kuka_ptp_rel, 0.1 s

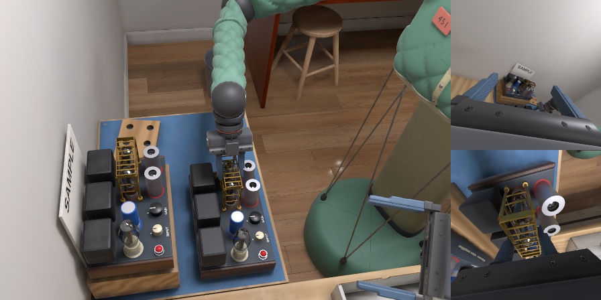R joints 54 38 -64 110 -112 77 -10, 727 -46 154, 11 37 -92, -95 30 0, 43. L joints -32 99 30 123 6 5 -68, 735 369 518, 74 -66 -12, -58 -71 40, 110. Torso joints 782. Base. Camera 1064 508 1061, -31 -54 -78, -89 45 4

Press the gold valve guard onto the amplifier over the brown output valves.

R: PTP_REL {A1 -0.15, A2 -0.07, A3 -0.10, A4 -0.22, A5 -0.15, A6 -0.19, A7 -0.14}
R: GRIP(32.4)
L: PTP_REL {A1 -0.07, A2 0.01, A3 0.06, A4 -0.02, A5 0.02, A6 0.01, A7 -0.02}
